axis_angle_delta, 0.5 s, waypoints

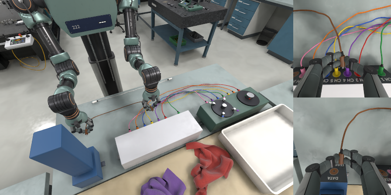R 526 -194 954, 0 1 -100, -8 100 1, 6, tips 0 -14 145, 12 9 146, -12 9 146. L 528 172 956, 0 0 -100, 9 100 0, 6, tips 0 13 145, 12 -10 146, -12 -10 146. Base. Camera 941 -7 1571, -61 23 -76, 38 92 -3

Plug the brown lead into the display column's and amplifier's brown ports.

right position: -0.1 0.2 0.1; rotation: -1.00 0.03 0.02 0.2; gripper: 0.0; thumb: 0.0 1.9 -0.9; index: 0.0 -1.5 -0.7; middle: 0.0 -1.4 -0.7
left position: -0.1 0.2 0.0; rotation: -1.00 0.00 0.00 0.2; gripper: 0.0; thumb: 0.0 -1.9 -0.9; index: 0.0 1.5 -0.7; middle: 0.0 1.5 -0.7
base: -0.2 -3.6 0.0
